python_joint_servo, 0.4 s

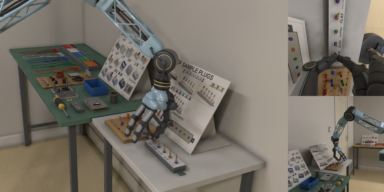R joints -26 57 -42 92 38 54 139, 753 -41 59, -13 -7 -99, -97 -20 14, 0, tips 0 -11 173, 30 96 176, 0 10 177, -30 94 177. Torso joints 527. Camera 367 -1213 676, 26 90 -36, 96 -27 3
arm.servo_j([-0.446, 1.002, -0.725, 1.602, 0.660, 0.944, 2.427])
arm.gripper.move(0.000)
arm.move_thumb(0.000, -0.011, 0.173)
arm.move_index(0.030, 0.096, 0.176)
arm.move_middle(0.000, 0.010, 0.177)
arm.move_ring(-0.030, 0.094, 0.177)
torso.move(0.527)

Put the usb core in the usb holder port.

arm.servo_j([-0.443, 1.009, -0.720, 1.601, 0.664, 0.938, 2.425])
arm.move_thumb(0.000, 0.023, 0.152)
arm.move_middle(0.000, -0.043, 0.135)
